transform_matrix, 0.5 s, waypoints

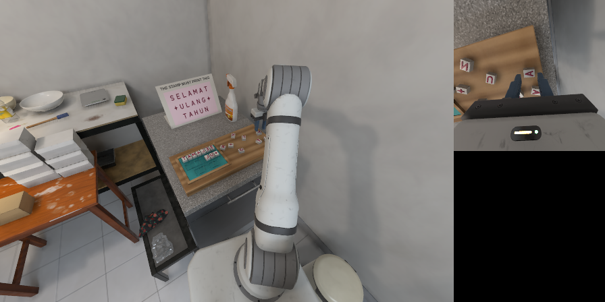R 628 -255 82, 0 0 -100, 8 -100 0, 34. Base. Head -17 46. Camera 1 126 637, 66 -20 -72, -29 -96 0
matrix: 0.997 0.083 0.002 0.628 0.083 -0.997 -0.001 -0.255 0.002 0.001 -1.000 0.082; gripper: 0.034
base: 0.000 0.000 0.000
head: -0.299 0.802

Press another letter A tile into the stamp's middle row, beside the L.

matrix: 0.997 0.080 0.003 0.628 0.080 -0.997 -0.003 -0.253 0.003 0.004 -1.000 0.071
